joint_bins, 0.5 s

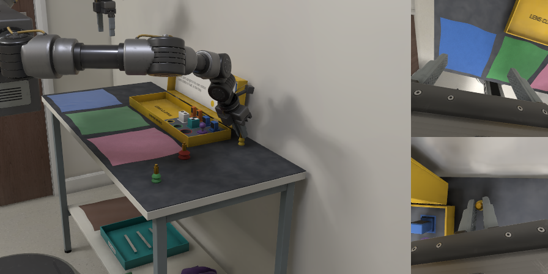R joints 94 38 -112 70 -45 -2 113, 732 -354 843, 49 10 -87, 21 -98 0, 13. L joints 139 30 -134 91 -74 40 140, 541 330 1093, 0 0 -100, 0 -100 0, 110. Torso joints 662. Base. Camera -215 -1605 1436, 50 78 -36, 85 -53 2

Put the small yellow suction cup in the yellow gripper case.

138 130 130 133 118 130 130 21 128 128 128 128 128 128 128 255 128 128 128 128
